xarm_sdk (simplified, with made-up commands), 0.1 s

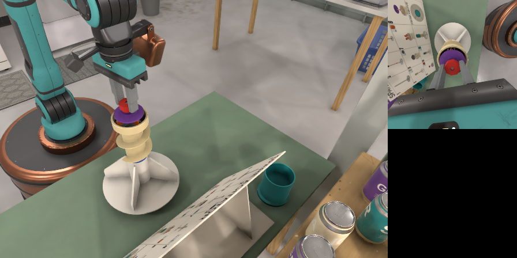R 702 -146 333, 0 0 -100, -100 7 0, 33. Base. Camera 1092 -475 724, -39 61 -69, 84 55 2
arm.set_servo_cartesian([702.2, -146.4, 333.0, -179.8, 0.0, -94.0])
arm.set_gripper_position(256)
base.move(0.0, 0.0, 0.0)

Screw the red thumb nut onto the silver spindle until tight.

arm.set_servo_cartesian([703.5, -145.1, 332.8, -179.9, 0.0, -131.5])
arm.set_gripper_position(233)
base.move(0.0, 0.1, 0.0)
